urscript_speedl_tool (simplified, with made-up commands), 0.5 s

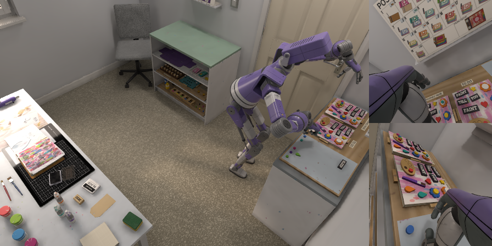R 880 1371 1223, 1 100 0, 100 -1 2, 12, tips 17 28 106, 17 66 108, 6 44 74, -10 40 66. L 1086 1041 1419, 0 100 0, -84 0 54, 96, tips 15 12 123, 21 -106 124, 4 -106 125, -13 -107 122. Base. Camera 1440, 1 72 70, 100 -1 0

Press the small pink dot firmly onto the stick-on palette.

right: speedl(in_tool([-0.132, -0.178, 0.020, 0.00, 0.00, 0.00]), a=5)
right: rq_move(222)
right: set_thumb([0.000, 0.000, 0.000])
right: set_index([0.000, 0.000, 0.000])
right: set_middle([0.000, 0.000, 0.000])
right: set_ring([0.000, 0.000, 0.000])
left: speedl(in_tool([0.000, 0.000, 0.000, 0.00, 0.00, 0.00]), a=5)
left: rq_move(0)
left: set_thumb([0.000, 0.000, 0.000])
left: set_index([0.000, 0.000, 0.000])
left: set_middle([0.000, 0.000, 0.000])
left: set_ring([0.000, 0.000, 0.000])
set_base([0.000, 0.000, 0.000])
